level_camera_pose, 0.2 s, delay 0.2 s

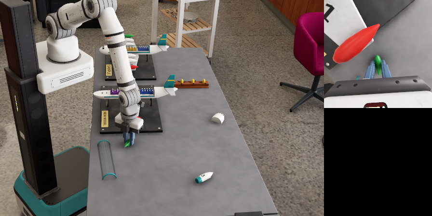R -88 1058 1323, 0 100 0, 90 0 -43, 18. Base. Camera 1073, 3 55 83, 100 -5 0
R478764581500600500590500457018 B500500500

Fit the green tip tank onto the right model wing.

R478756582500600500590500457000
